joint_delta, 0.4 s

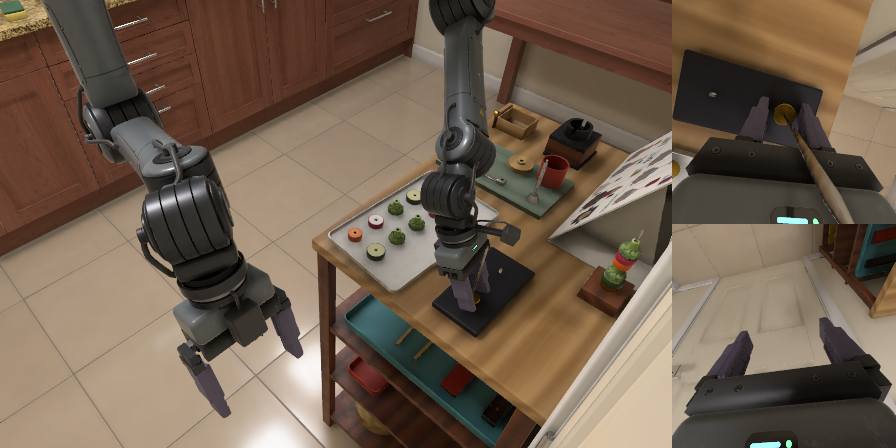R joints -4 -3 9 115 16 -91 -25, 456 -309 233, 34 0 -94, 0 100 0, 94. L joints 33 23 -74 72 -22 -53 -82, 502 115 38, 42 5 -91, 12 -99 0, 43. Torso joints 772. Base. Camera 725 -443 760, -51 49 -71, 69 72 0

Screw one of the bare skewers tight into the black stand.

L450354652367587278716500 B500500500
